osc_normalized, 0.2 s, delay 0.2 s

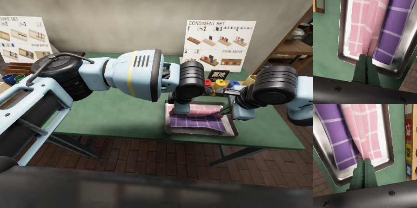R 472 -264 86, 29 -1 -96, 96 -2 29, 2. L 478 -66 84, 28 -1 -96, -96 3 -28, 2. Base. Head 4 52. Camera 205 5 456, 61 4 -79, 7 -100 0

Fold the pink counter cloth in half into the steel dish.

[-0.059, 0.002, -0.062, -0.005, -0.062, 0.000, 0.94, -0.061, -0.002, -0.062, -0.001, -0.062, -0.001, 0.95, 0.000, 0.000, 0.000, 0.000, 0.000]
